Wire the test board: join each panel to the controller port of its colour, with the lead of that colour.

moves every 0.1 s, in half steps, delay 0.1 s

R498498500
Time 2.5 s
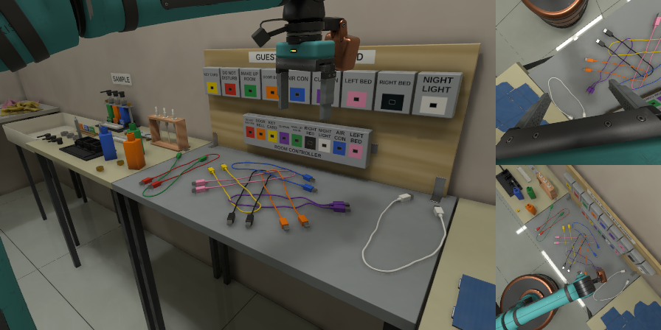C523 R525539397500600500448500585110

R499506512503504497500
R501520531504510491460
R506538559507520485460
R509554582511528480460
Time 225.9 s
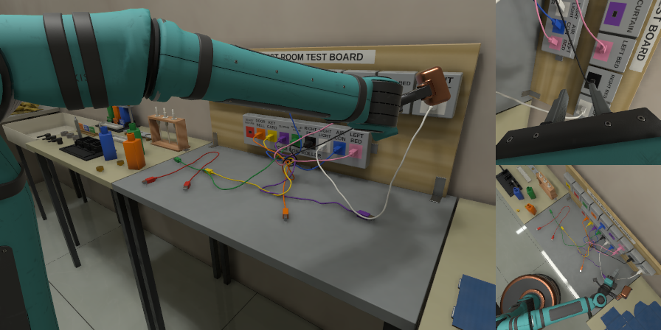C523 R576551426548536580475418552040

R472502479463524484500
R473500482466520486500
R477500485470518487500
R477502485472516490500
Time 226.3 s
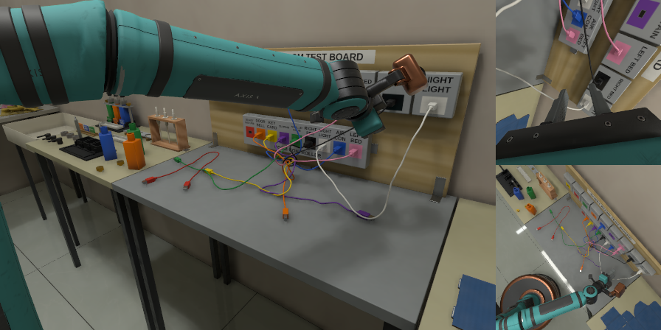C523 R572552423560545566476431569040

R476502487471516492500
R477502485471518492500
R474502486469518493500
R475502484467520493500
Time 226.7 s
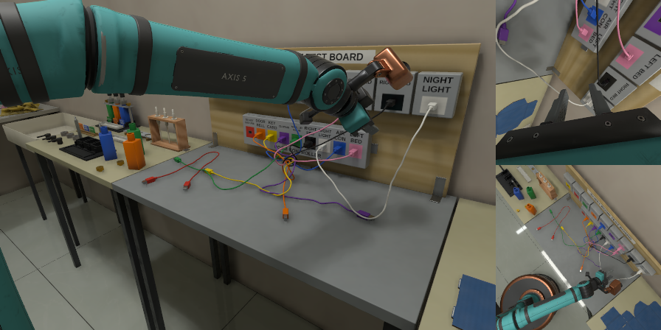C523 R568553421568551553480444581040

R473502484464522494500
R469500481461524493500
R467500481458524495500
R465500480456524496500
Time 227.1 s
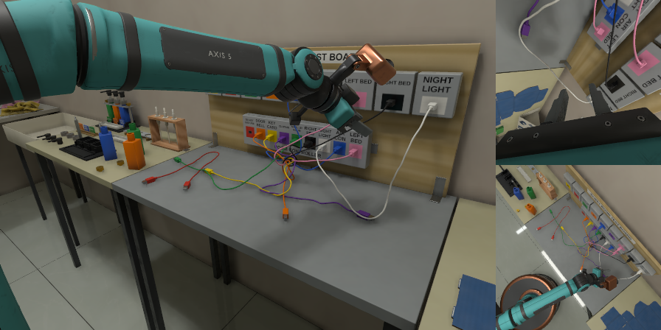C523 R564554419574558534488462592040

R465500482455526498500
R463500484455528500500
R458502487461530502500
R451504489471536504500
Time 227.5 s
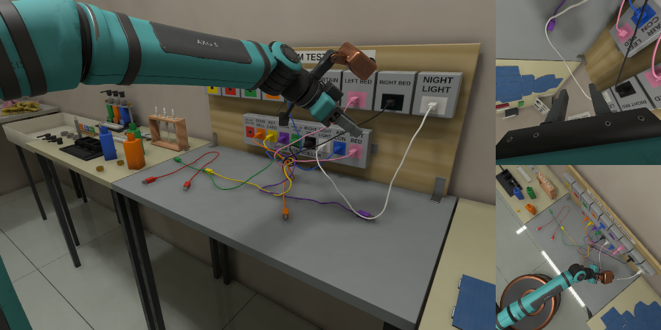C523 R557554416578562505503489599040

R442504491481542504500
R435504496491546504500
R431508499495550503500
R428508501499552504500
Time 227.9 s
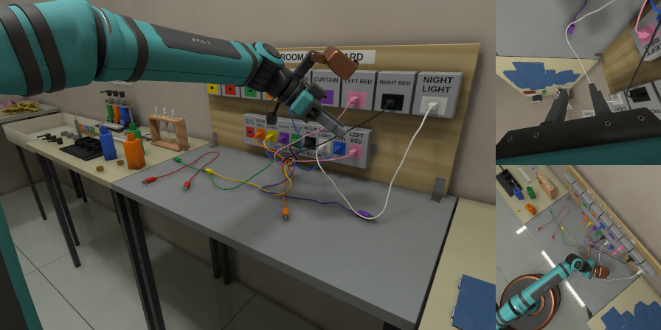C523 R550555415576563483522499598040

R426510500501552504500
R426512500501552504500
R428516503501552504500
R430520503501552504500
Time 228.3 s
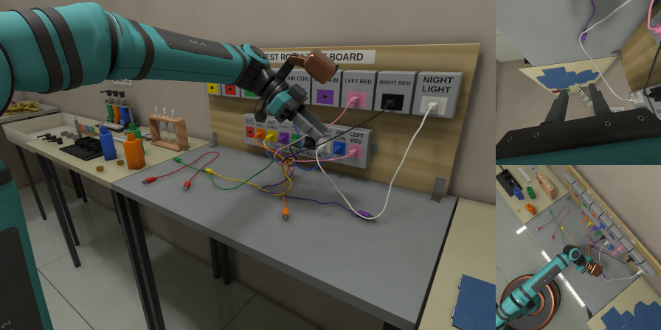C523 R538557415568564463549499587040

R433528506501552504500
R437538507501552504500
R443544508501552504500
R451552510501552504500
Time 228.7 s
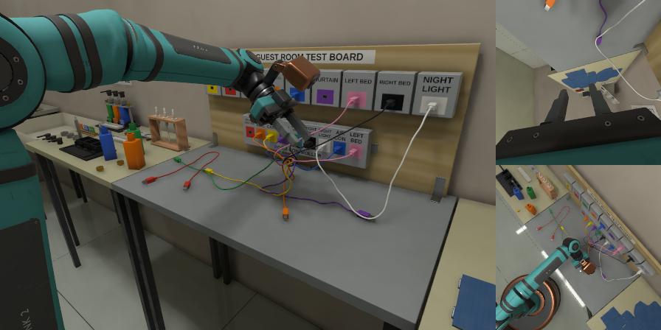C523 R527561416554565446572499570040

R457556509503552505500
R463564510503552503500
R469576512503546503500
R478594518502534502500
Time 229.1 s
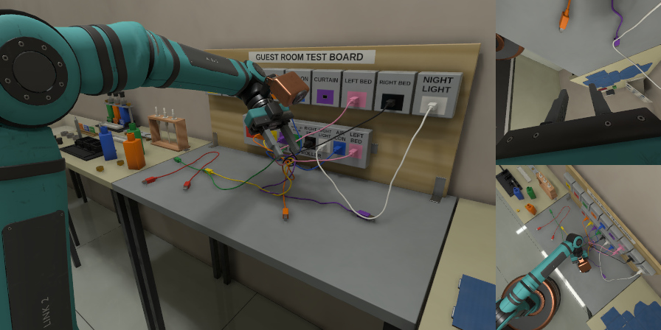C523 R520569418536566434588499547040

R485610519502522502500
R495616521
R500602518
R503576513
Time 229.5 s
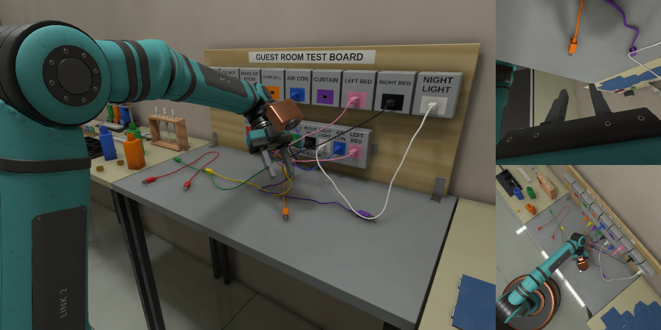C523 R517588422524567430595499532040

R503548507
R502524502
hold
R500504498
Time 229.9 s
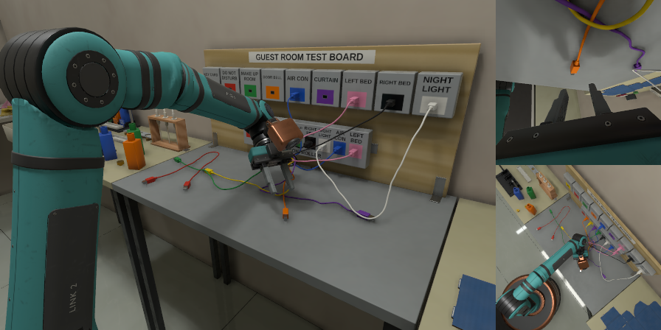C523 R518596424524567429595500532040

R500500498
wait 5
R501498496
hold
hold
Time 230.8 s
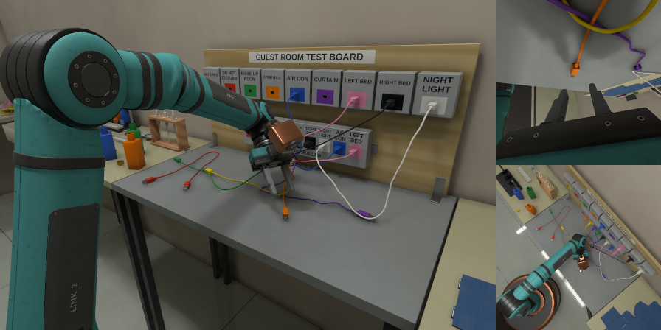C523 R518597424524567430595500532040

hold
R503518486490500498500
R508538475483500494500
R511556470477500493500
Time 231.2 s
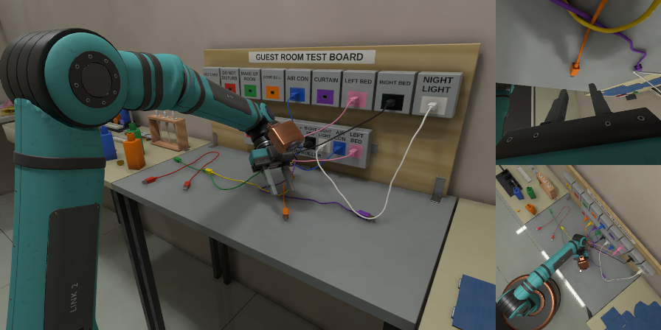C523 R518599423524565428595500532040

R510560472479500493500
R507550479
R503536488
R499520494
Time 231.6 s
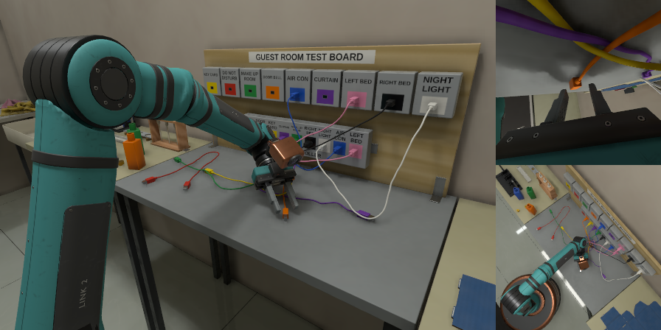C523 R520608419526556422595500532040

R498510498
hold
hold
R500498498500502500460
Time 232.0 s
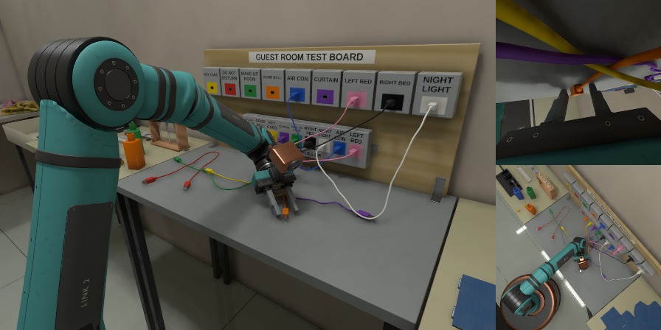C523 R520610419526556421595500532040

hold
hold
hold
hold
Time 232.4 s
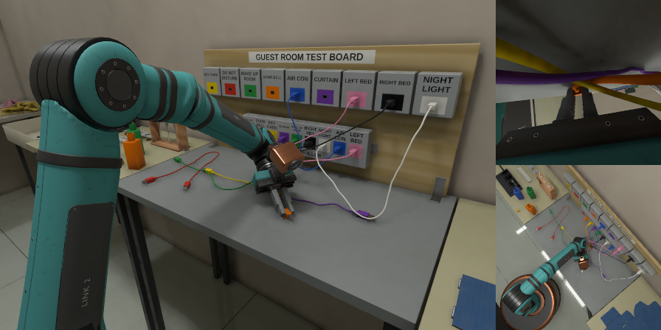C523 R520610419525556421595500531014

R498498498
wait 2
R500474498500498500500
R502448500500494500500
R503422505500482500500
R505410507500470500500
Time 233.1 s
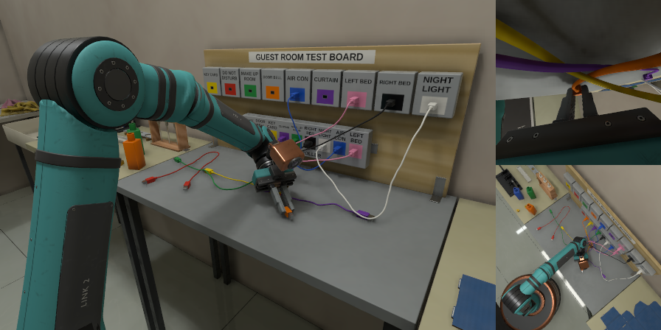C523 R520606419527556422595500533014

R504408511499462504500
R503412513496458509500
R501420515493458515500
R501426515487458520500
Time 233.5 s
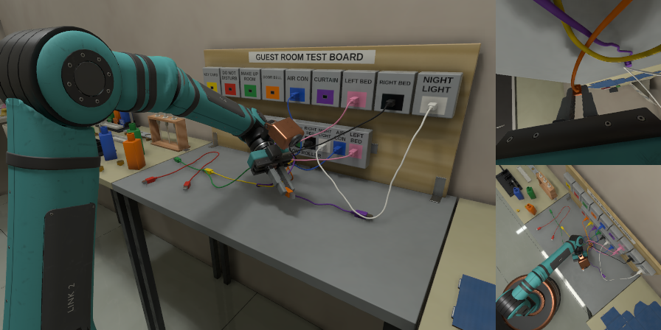C523 R521592421540556428586504551014

R497430516483460523500
R494432517481460522500
R491432521479460522500
R491434523477462522500
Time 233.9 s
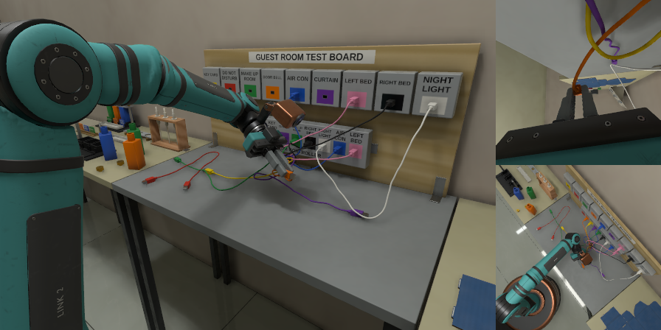C523 R521581424549555433571519568014

R488436526477462520500
R485440530475462519500
R482442533476462517500
R479446538474460517500
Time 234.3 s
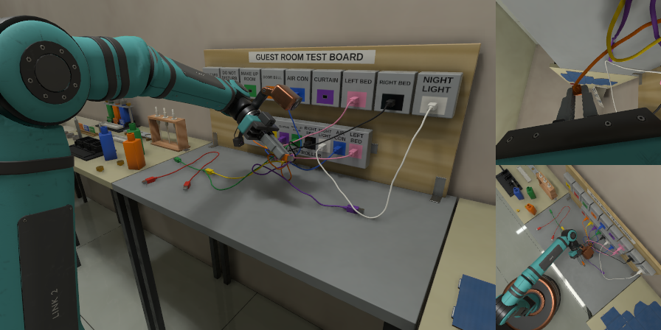C523 R519571429557553437552536578014

R476452542472460514500
R474456545471460512500
R471462549471462512500
R470468551471462510500
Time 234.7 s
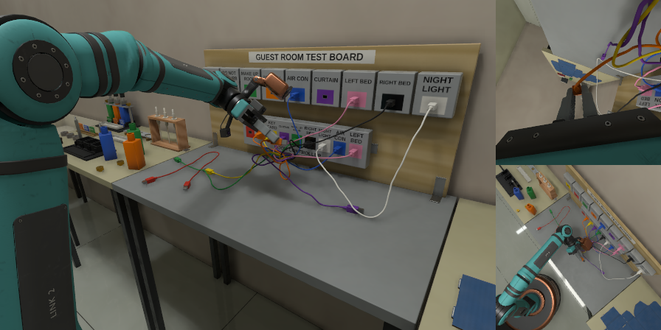C523 R515564436567548443530553580014

R468474552470462508500
R468476554470462506500
R468476554470462506500
R468476554471462504500
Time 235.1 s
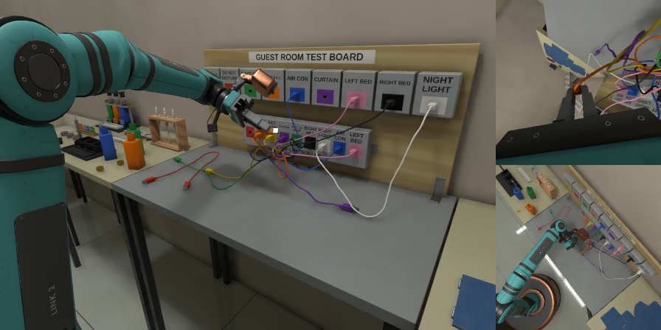C523 R511560444575543449513565575014

R468476554469460501500
R467476556469460499500
R469476559469460499500
R471476559470462497500
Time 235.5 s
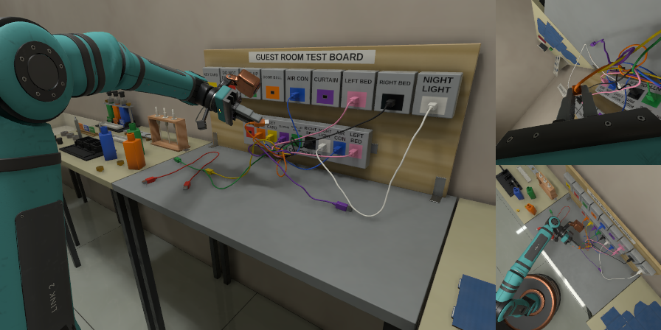C523 R505556454584536460497578563014

R474476562468462495500
R480476565469462493500
R485478566469460491500
R493478568472460490500
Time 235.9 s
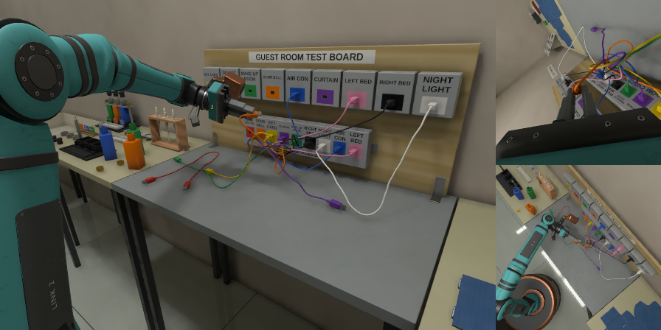C523 R501553464592528473487588546014

R499480569472460488500
R505482571472460486500
R511484572473460484500
R515484571473460484500
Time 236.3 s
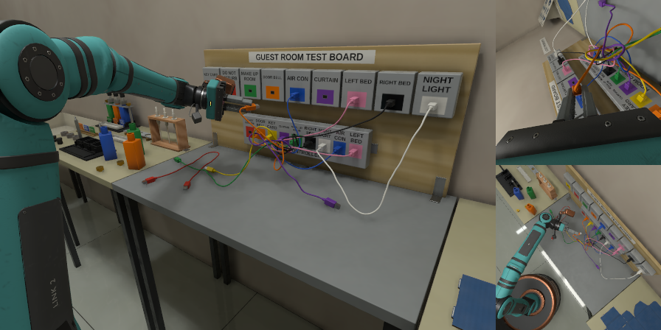C523 R501550476598519490484595528014

R519484570475460482500
R522486568476462480500
R526488567478462481500
R530490568480464481500
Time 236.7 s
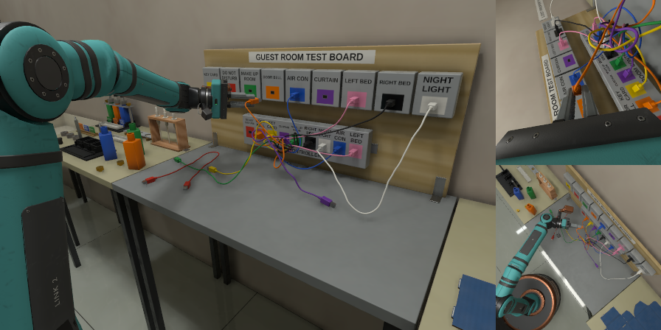C523 R504548489599508512491599509014

R536490567485470484500
R539492564490480490500
R534494550
R525496536
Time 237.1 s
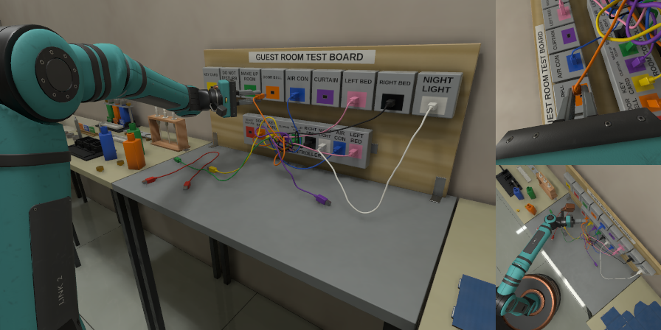C523 R509547499597502526498600500014

R515496518500498498500
R509494506
hold
hold
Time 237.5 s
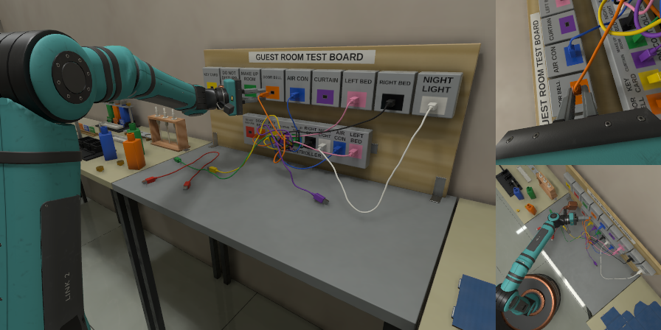C523 R513547504596501528499600499014

hold
hold
hold
R505496505
R512498513500498498500
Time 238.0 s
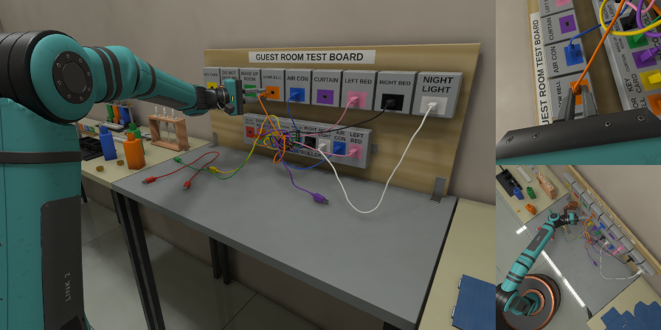C523 R513547504596501528499600499014

R517498518
R517498518
R513496513502498500500
R508494508
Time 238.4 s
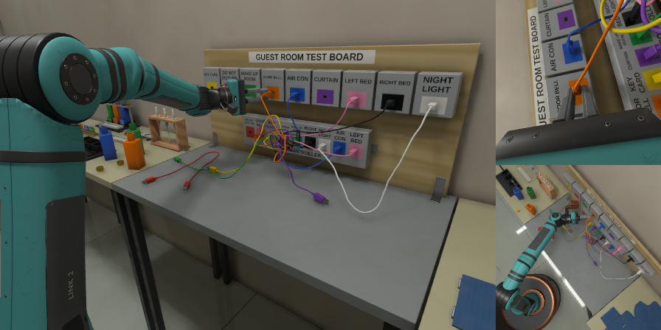C523 R516547507596501529500600499014

R505496505
hold
hold
hold
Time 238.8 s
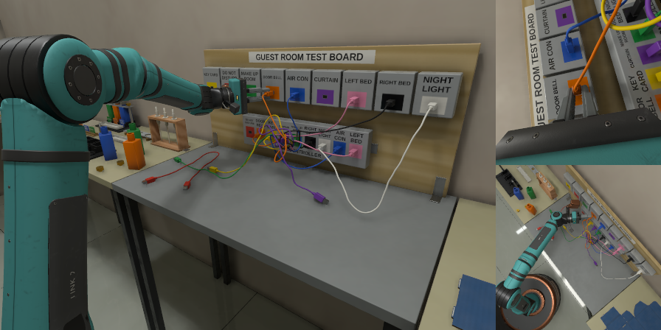C523 R516547508596501529499600500014

hold
R503496503
R508496508500498498500
R512496513
R513496515
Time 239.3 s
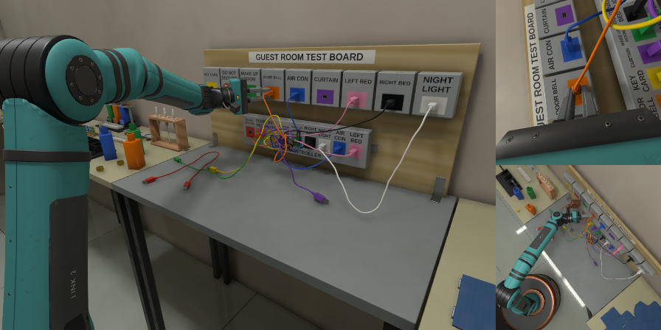C523 R517547509596501529499600499014

R513496513
R510496510500496500500
hold
R508496510
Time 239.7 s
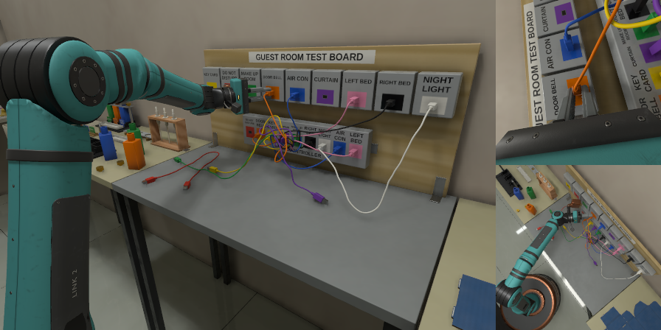C523 R518547509596501529500600500014

hold
hold
R503496503500498500500
R499496496
R497496493500500500500
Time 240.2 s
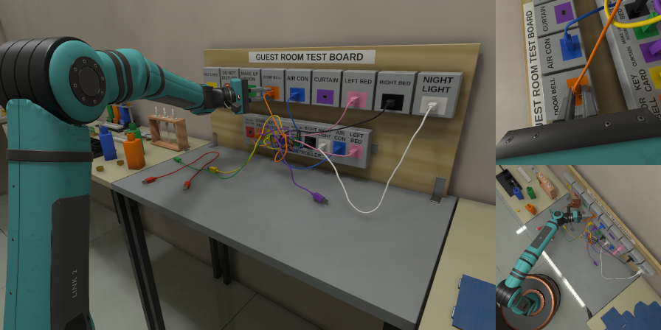C523 R518547510596501529499600499014

hold
R499496496500500500500
hold
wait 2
R497496495
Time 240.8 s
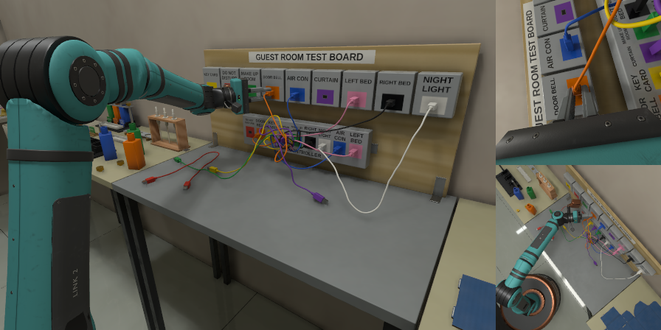C523 R518547510596501529499600499014

R497494493
hold
hold
R495494493500502500513
hold
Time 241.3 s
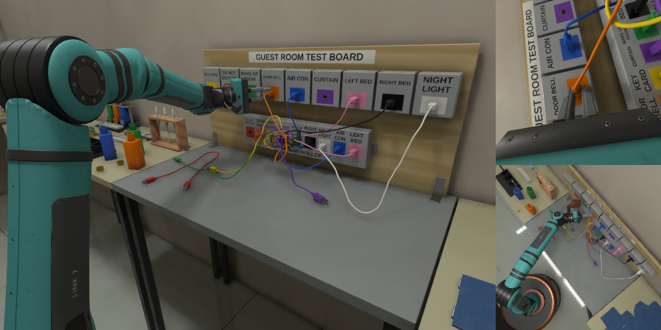C523 R518547510595501530499600499015

hold
hold
hold
hold
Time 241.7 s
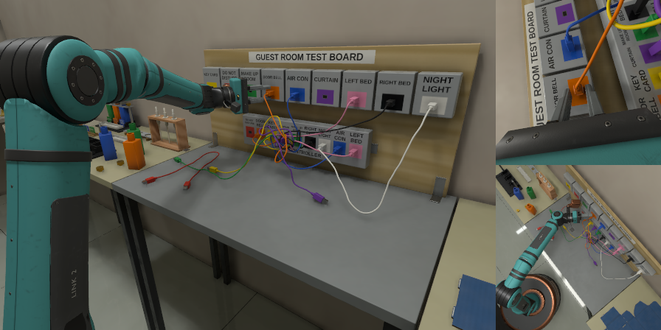C523 R517547509596501529499600499027

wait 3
R500498498
hold
hold
R477496491
R455496480
R433496450502502502500
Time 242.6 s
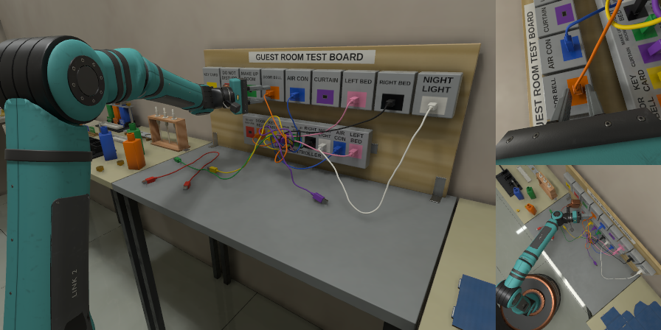C523 R516547509596501529499600499027

R427498422505506505500
R437498406512514513500
R451502405516522522511
R465506408521528527500
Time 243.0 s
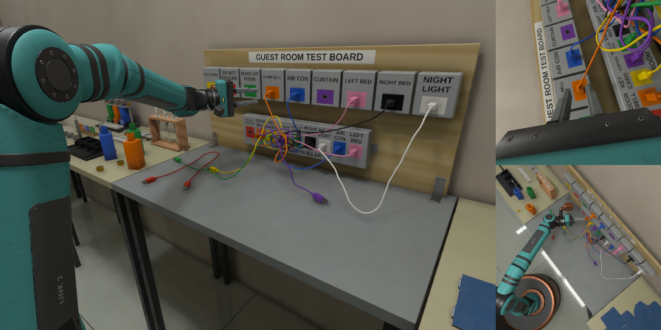C523 R505547497597504525496600503027

R476506407524532530500
R482508406527534528500
R486506405528534529500
R492508404529534527500
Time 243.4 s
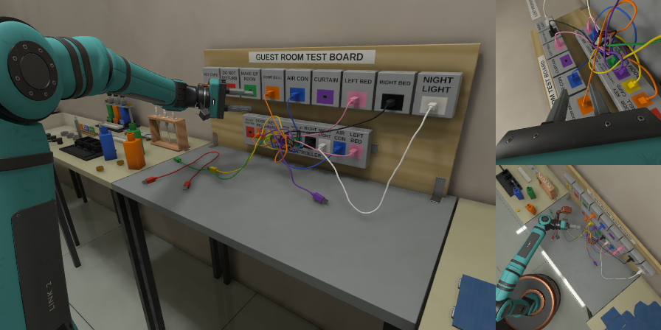C523 R501549483598517510482597518038

R499508403531534525500
R505508405532534523500
R508508410532536523500
R513508415532536521500
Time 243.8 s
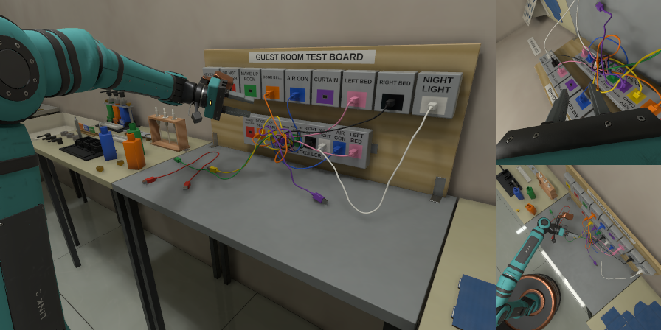C523 R501551468595530496474589538038

R518508418535534520500
R524510419535534518500
R528510420535534516500
R529510423536536514500
